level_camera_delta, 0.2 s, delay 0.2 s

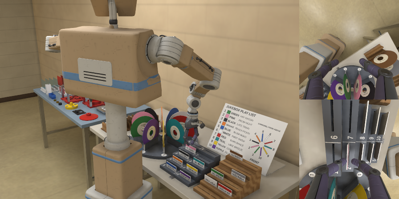R 218 745 1512, -4 100 -3, -80 -6 -59, 11, tips 0 -14 146, 0 13 146. L -363 569 1788, 0 100 -6, -3 6 100, 52, tips 0 34 146, 0 -34 146. Base. Camera 880, 0 31 95, 100 1 0

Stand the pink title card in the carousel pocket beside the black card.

R500500500500500500508t500497500i500504500 L500500500500500500501t500500500i500501500 B500500500
